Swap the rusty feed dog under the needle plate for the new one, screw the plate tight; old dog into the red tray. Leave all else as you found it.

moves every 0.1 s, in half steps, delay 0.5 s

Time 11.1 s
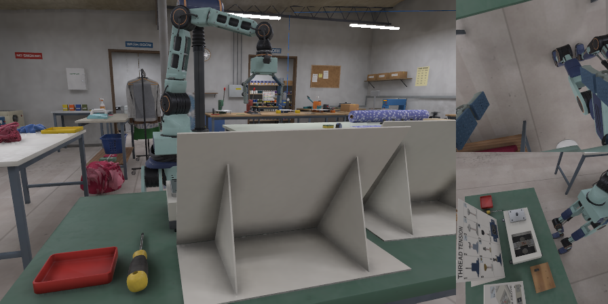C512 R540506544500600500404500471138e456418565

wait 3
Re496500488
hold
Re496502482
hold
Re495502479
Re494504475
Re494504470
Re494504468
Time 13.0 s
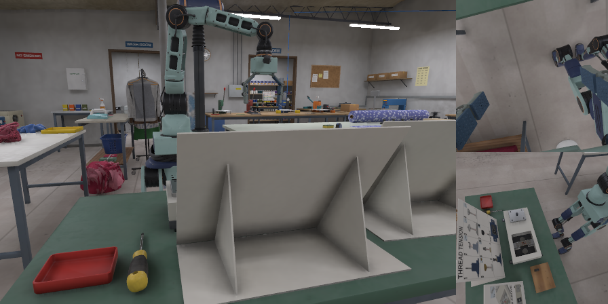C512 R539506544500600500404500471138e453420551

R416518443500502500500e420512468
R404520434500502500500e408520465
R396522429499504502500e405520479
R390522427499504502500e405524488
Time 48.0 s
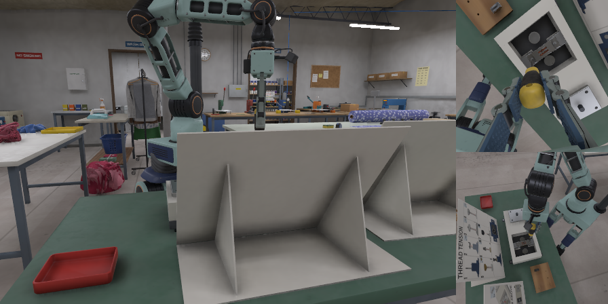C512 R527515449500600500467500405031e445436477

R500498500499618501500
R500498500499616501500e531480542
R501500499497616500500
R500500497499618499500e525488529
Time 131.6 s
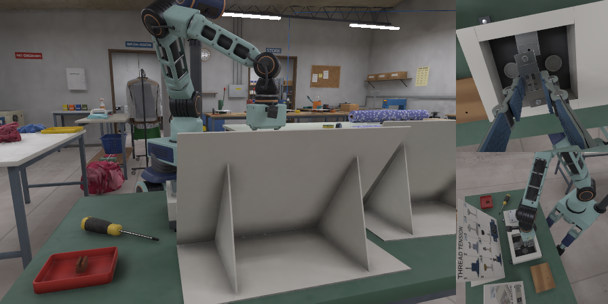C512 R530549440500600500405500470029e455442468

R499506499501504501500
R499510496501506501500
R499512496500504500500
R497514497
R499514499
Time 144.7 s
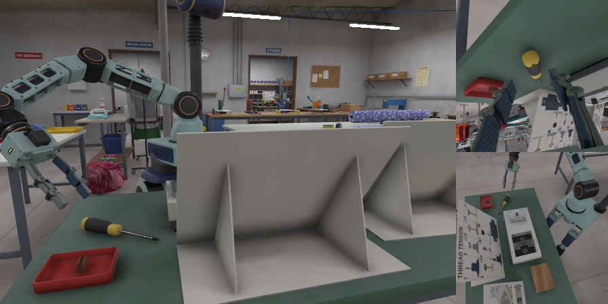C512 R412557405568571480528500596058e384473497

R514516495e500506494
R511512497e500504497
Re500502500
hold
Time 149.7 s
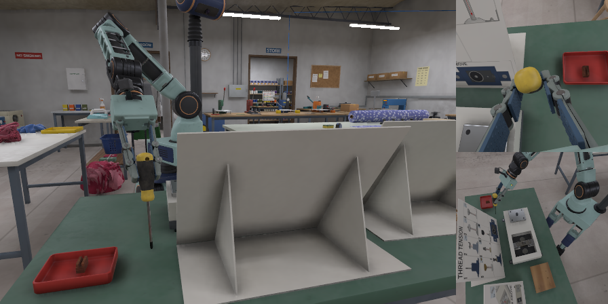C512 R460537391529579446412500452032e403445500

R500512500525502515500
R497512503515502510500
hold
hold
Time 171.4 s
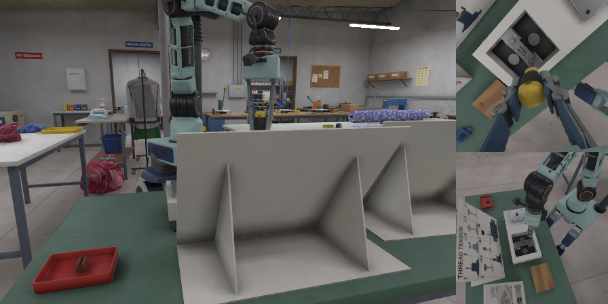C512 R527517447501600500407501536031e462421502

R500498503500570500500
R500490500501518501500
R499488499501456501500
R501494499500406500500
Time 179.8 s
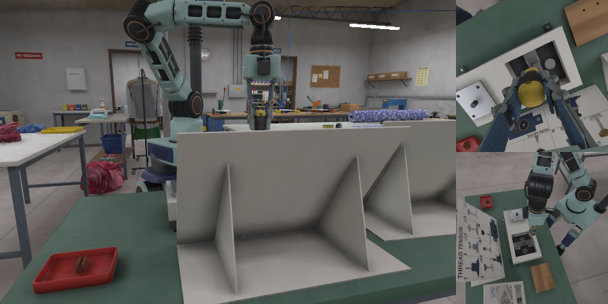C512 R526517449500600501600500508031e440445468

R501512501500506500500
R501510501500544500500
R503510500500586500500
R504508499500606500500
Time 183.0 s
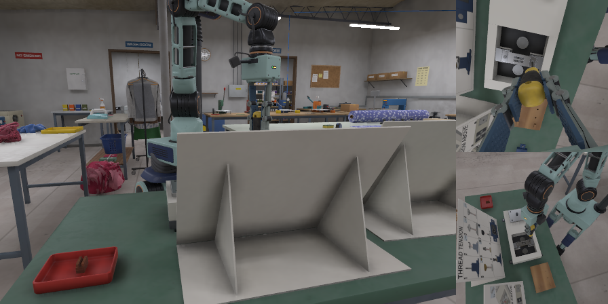C512 R526518448500600499442501581031e466420506

R497506500503496500500
R499502499503486500500
R500490500501488501500
R500480500501488501500
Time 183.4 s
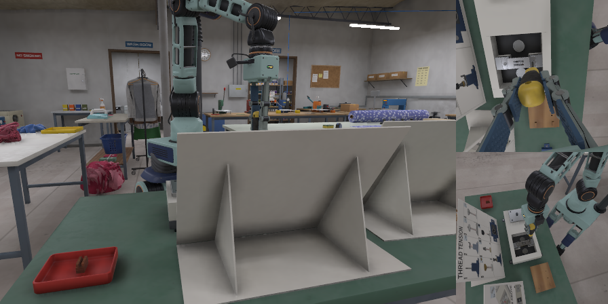C512 R526518448500600499457501590031e466420507

R502482496500464500500
R503494489500436500500e491506481
R506500483500412500500e488510467
R506500480500396500500e488510464
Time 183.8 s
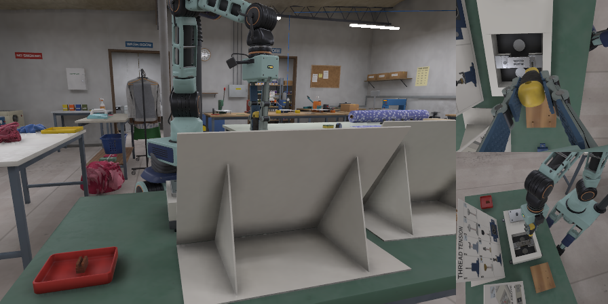C512 R526517448500600500452500587031e466420507

R508500482500392500500e490510466
R509500483500390500500e488512464
R509500483500392500500e487514463
R507500485500390500500e483518461
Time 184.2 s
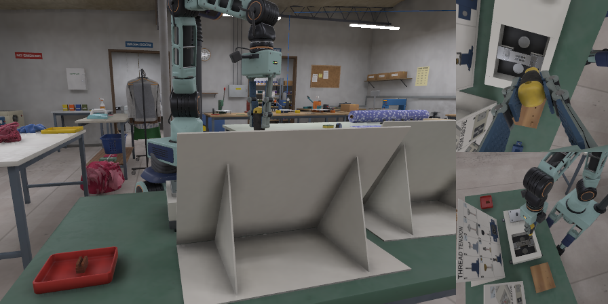C512 R526515447500600500425500567031e465420506

R509500486500392500500e481520460
R507500487500392500500e481520457
R506500486500392500500e480522456
R506500486500392500500e480526456
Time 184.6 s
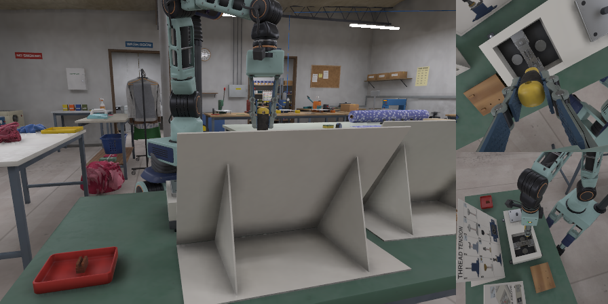C512 R528515443500600500400500492031e463423498

R506500489500392500500e480530456
R505500487500392500500e480532453
R505500487500392500500e481534454
R503500489500392500500e483536453
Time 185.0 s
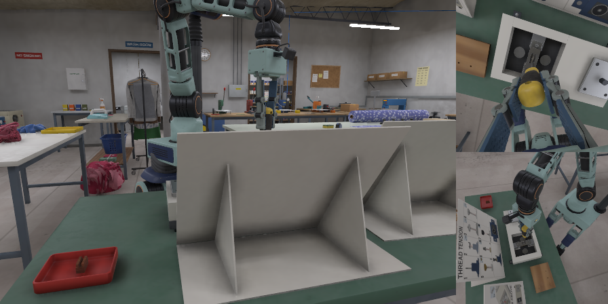C512 R530515439500600500438500421031e459427489

R502500487500390500500
R502500487500392500500
R502500487500390500500
R502500487500392500500e491546456
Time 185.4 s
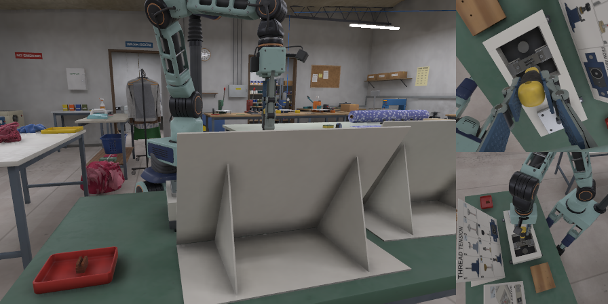C512 R531515437500600500514500401031e454433479

R500500486500404500500
R502500487500418500500
R500500494500454500500
R501500499499482501500
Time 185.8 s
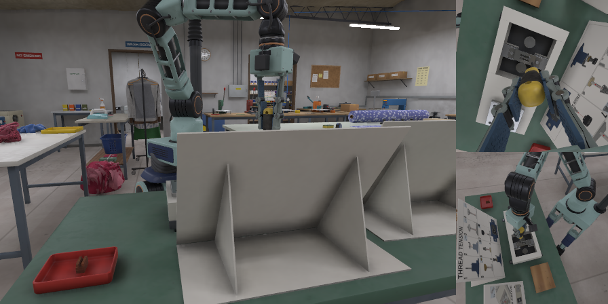C512 R531515434500600500582500443031e450441470

hold
hold
R497504500
R499508501
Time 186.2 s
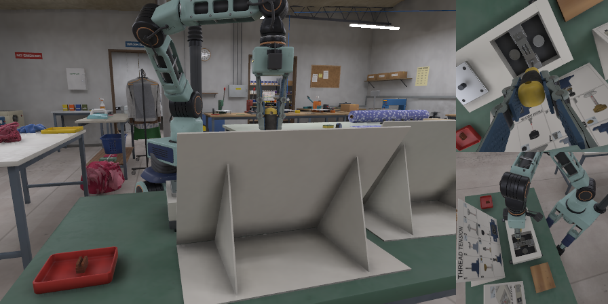C512 R531515431501600500600499507031e449450462

R500512500
R501514499500508500500
R501510499500550500500e506490506
R504506499500594500500e511474520
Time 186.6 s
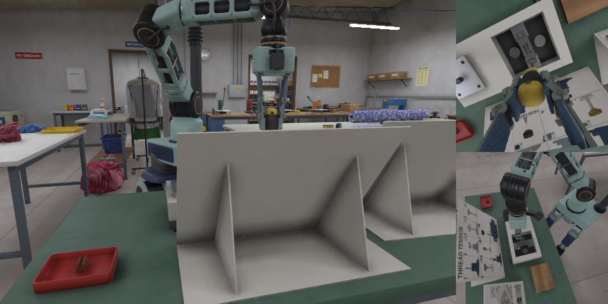C512 R531515431500600500600500509031e449450462

R504506499500616500500
R503506497500620500500
R503508497500620500500e522468532
R502508496500620500500e522472529
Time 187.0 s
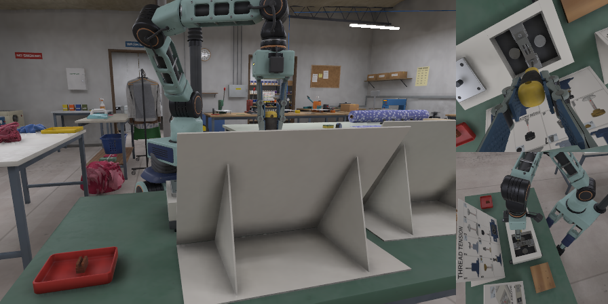C512 R531517431500600500600500502031e449450462

R502508496500622500500e525470532
R500506494501620501500e526472530
R499506496500620503500
R497506497499620501500
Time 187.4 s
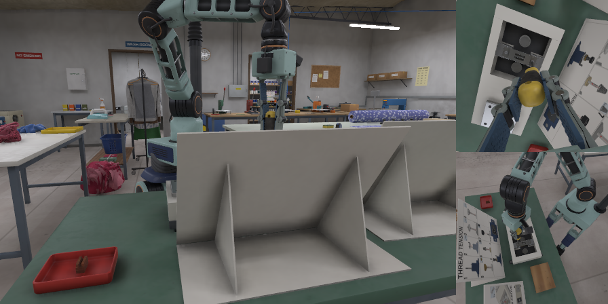C512 R532517431501600500559500419031e453441469

R496506498499622501500e522478529
R496506498500620503500
R496506498501620501500
R494506500501622501500
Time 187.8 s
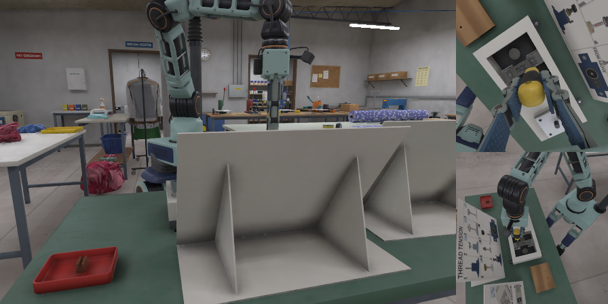C512 R533517429501600501474501403031e459435476

R496506501500620503500e521490522
R496506501500618503500
R494506503501622501500
R494506503501622501500
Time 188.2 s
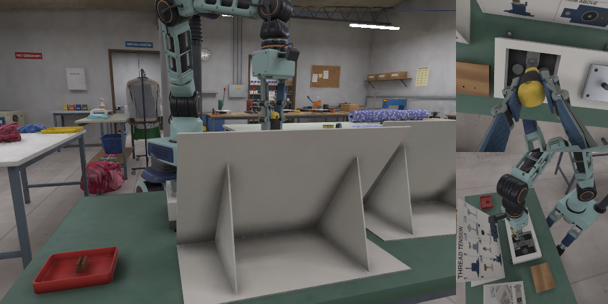C512 R532517429501600500408501460031e463431482

R497506506500620503500e515492516
R497506506500620503500
R497506506500622500500
R497504506501612501500
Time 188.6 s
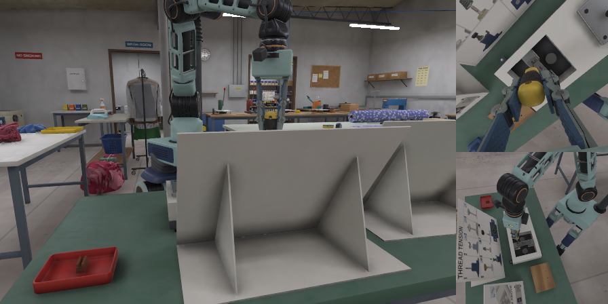C512 R531517429501600500407501536031e467429486

R501496504501572501500
R500486503501518501500
R500486500501454501500
R500494497500406500500e485506484
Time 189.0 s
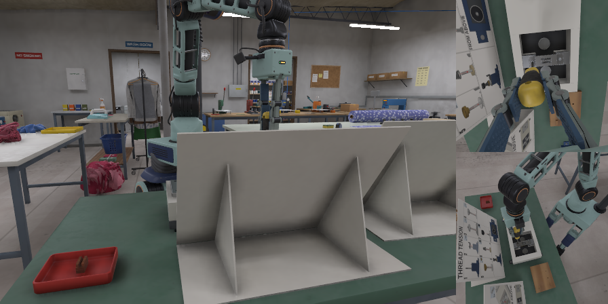C512 R530517430501600500481500598031e471426492

R500500494500384500500
R500500494501382499500
R504500496501380499500
R504502496500380500500e482510476
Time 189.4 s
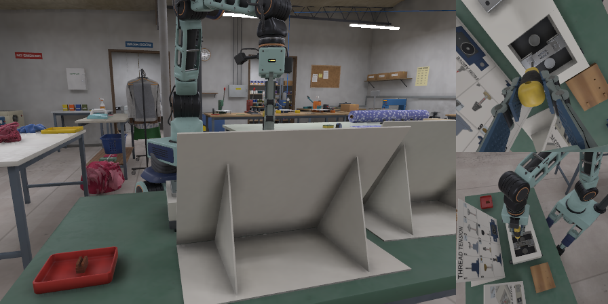C512 R530515430500600500506500600031e472426493

R504500499500380500500
R503500500500382500500
R504500502500380500500e481514474
R504500502501380501500
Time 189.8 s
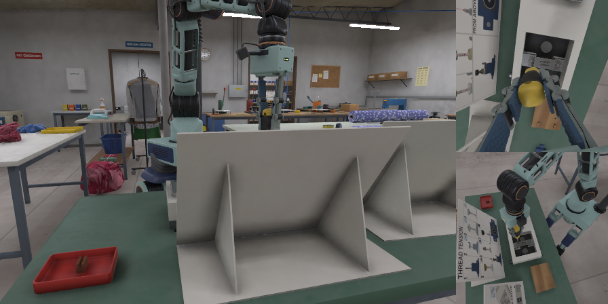C512 R531515429500600500429500571031e469427490

R504500502501382501500
R506500503501380499500e478518471
R503500503501382499500
R500502503500382500500e475522471
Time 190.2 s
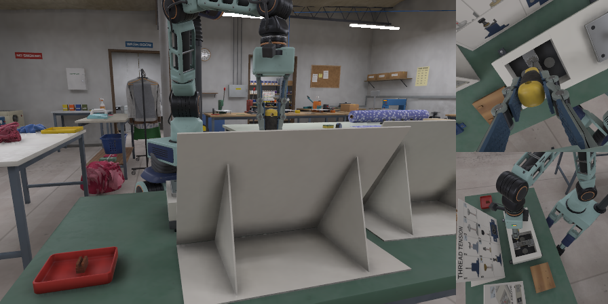C512 R532515429500600500401500489031e466429486

R501502504500380500500
R501500504500380500500
R498500504501380501500e475530465
R498500504501380501500
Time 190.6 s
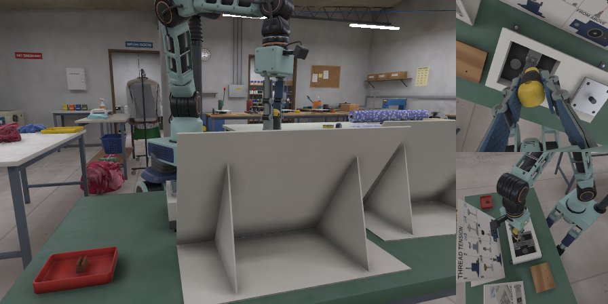C512 R533515430500600500447500415031e461432480

R497502503500382500500e475536465
R497502503501382499500
R494500503501380499500
R496500501500388500500e484538468
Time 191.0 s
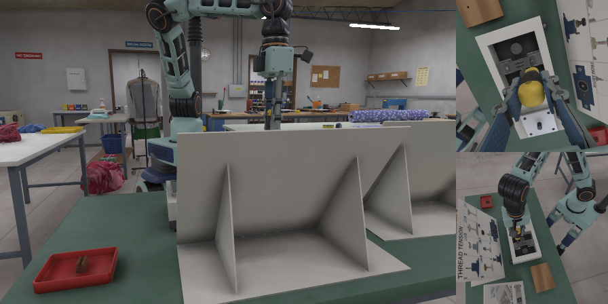C512 R533515430500600500533500406031e456437474

R499500501500432500500
R500500500501476501500
hold
hold
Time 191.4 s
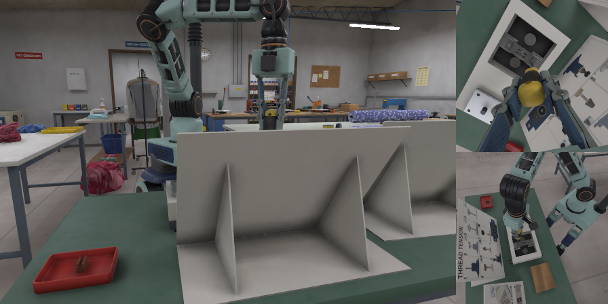C512 R532515431501600500597500478031e450447464

hold
hold
hold
R499500501
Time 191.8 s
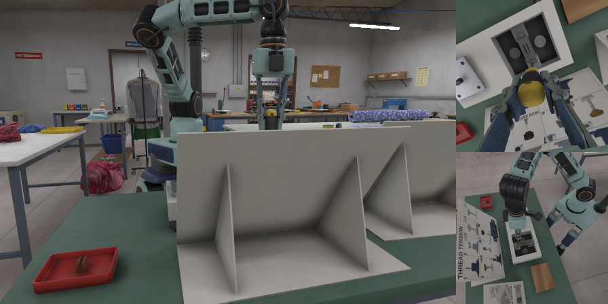C512 R531516431500600501600500509031e449450461

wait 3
R501500499
R503502500499500499500
R503508500
R500512500500508500500
R501510499500548500500
R504506499500592500500
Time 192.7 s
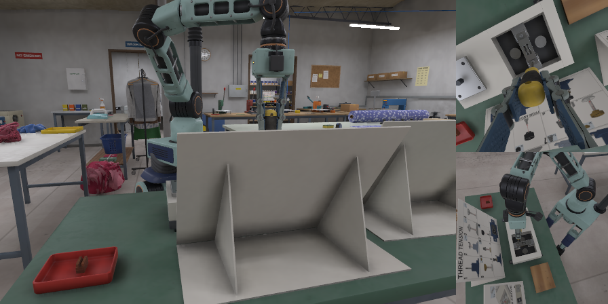C512 R531516431500600501600500508031e449450462

R504506499500616500500e516464529
R503506497500622500500
R503506497499620501500e522466532
R502506496499620501500
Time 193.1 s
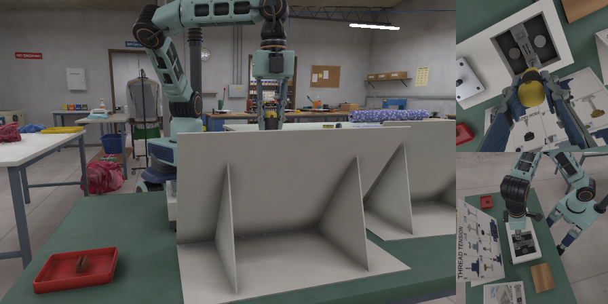C512 R531517431500600500600500506031e449450462

R500506494499620501500
R499506496500618500500e525474529
R499506496499622501500
R497506497500620503500
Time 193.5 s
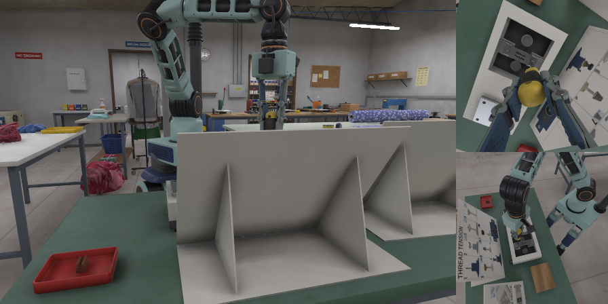C512 R532517431501600500575500434031e452443468

R496506496500620503500e525482526
R494506497501622501500
R494506500501618501500
R496506501500620503500e523486525
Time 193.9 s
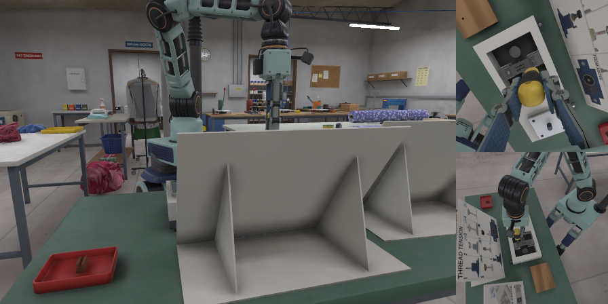C512 R532517430501600500485500401031e459435477

R494506503500622503500
R494506503501620501500
R494506503501620501500
R496506504501622501500e518492516
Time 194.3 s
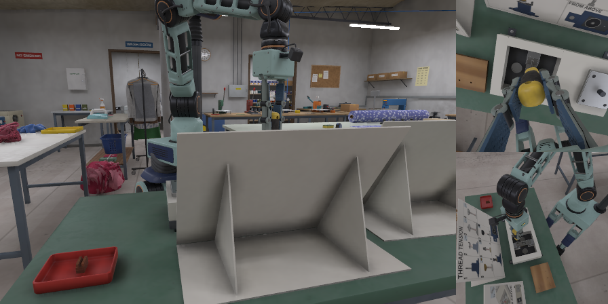C512 R532517429501600500414501450031e463431483

R497506506501620501500
R497506506501620501500
R500506506501620501500
R500504506501614501500e512496510
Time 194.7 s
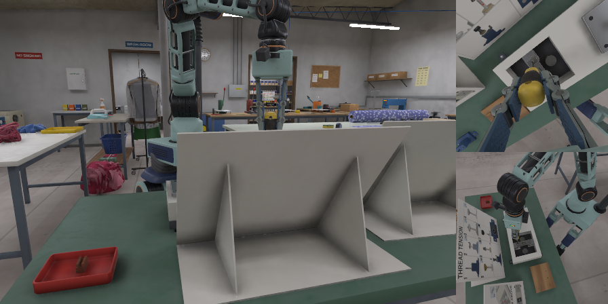C512 R531517429501600500403501525031e467428487

R500496506501572501500
R500488503500518500500
R500488500500454500500
R499494496500406500500
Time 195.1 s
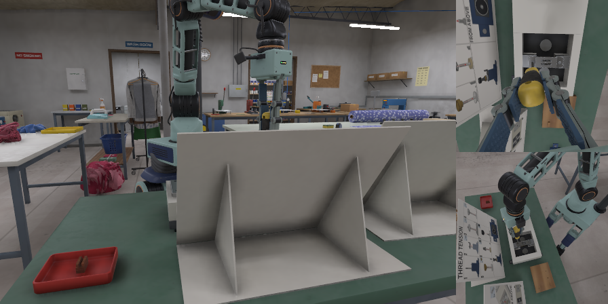C512 R530517430501600500470501595031e472426492

R500500494501386501500e485508481
R502500496501382501500
R502500496500380500500
R503500497501380499500e482510478
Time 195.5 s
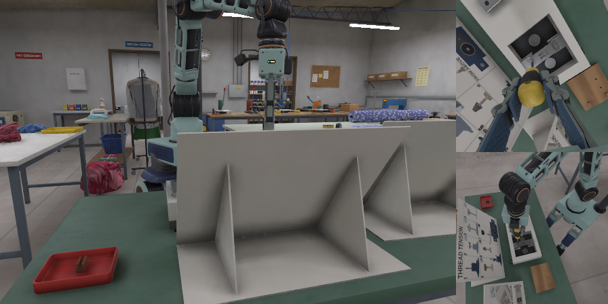C512 R530516430500600500510500600031e472425493

R504500499501380501500
R503500497500380500500
R506500500500382500500e478514474
R504500502500382500500
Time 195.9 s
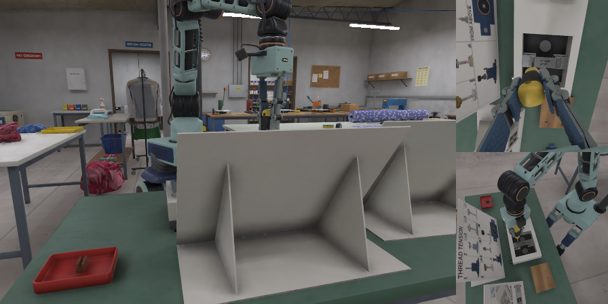C512 R530515430500600500437500578031e470427490

R503502500501380501500
R504502502501380501500
R504500502500380500500e475520468
R503500503501382499500
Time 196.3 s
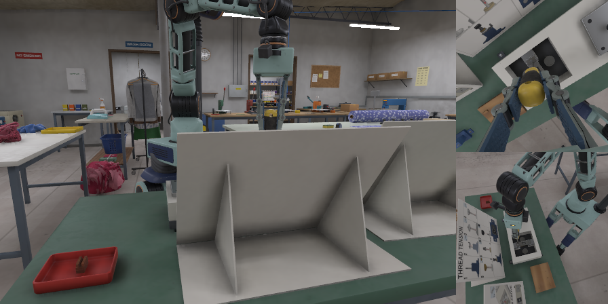C512 R531515429500600500400500499031e466429486

R501500504501380501500
R501500504500380500500e475526468
R500500506500380500500
R498502504500382500500
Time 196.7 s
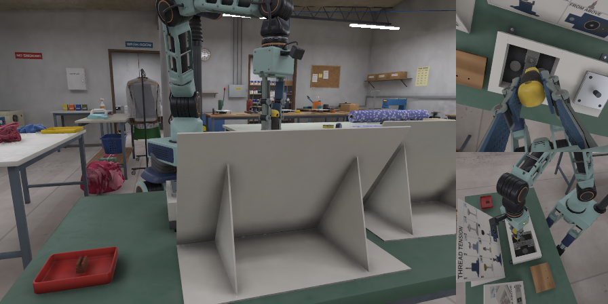C512 R532516429500600500438500422031e462432480

R498502504501382501500e477536464
R498500504501382501500
R496500501501380501500
R497500503500388500500e482540467
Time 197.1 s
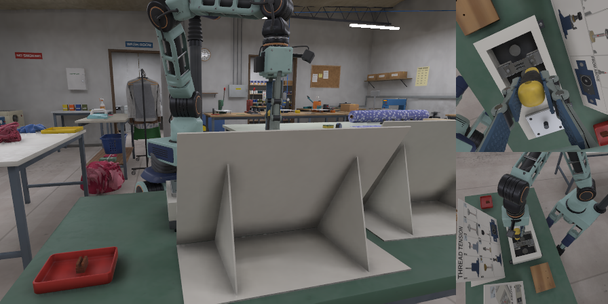C512 R533516430500600500533500406031e455439472

R499502501500430500500
hold
hold
R500498500500500500500
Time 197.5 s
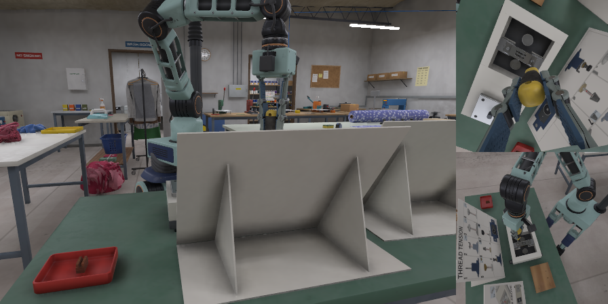C512 R532516431500600500590500456031e451444466

hold
hold
R499508501
R499514501500508500500
